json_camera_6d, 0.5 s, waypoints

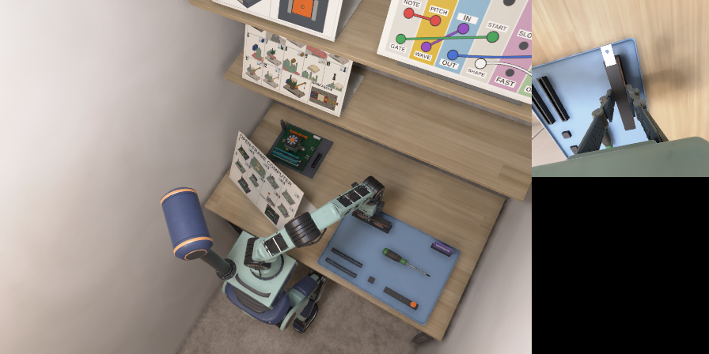R 434 155 1758, 19 41 89, 54 -80 26, 26. Base. Camera 1800, -19 -41 -89
{"arm": {"position": [0.434, 0.155, 1.758], "rotation": [-0.824, -0.429, 0.371, 0.536, -0.802, 0.262], "gripper": 0.026}, "base": [0.000, 0.000, 0.000]}

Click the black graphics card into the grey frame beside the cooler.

{"arm": {"position": [0.431, 0.149, 1.745], "rotation": [-0.818, -0.434, 0.378, 0.542, -0.802, 0.252], "gripper": 0.015}, "base": [0.000, 0.000, 0.000]}
